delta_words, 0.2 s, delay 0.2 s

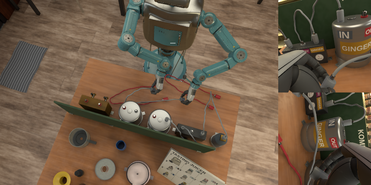R 27 1466 527, -54 84 -9, 16 0 -99, 17, tips 16 31 124, 21 63 125, 4 63 125. L 235 1516 464, -47 88 -3, -6 0 100, 18, tips 14 -28 124, 19 -62 124, 4 -60 125. Base. Camera 2409, -5 94 32, 100 5 0

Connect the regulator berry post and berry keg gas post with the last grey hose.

R away 1 tipaway 0 close 15t507547472i498467483m500482491 L up 1 tipaway 0 close 16t501463483i501522490m501515493 B503509496
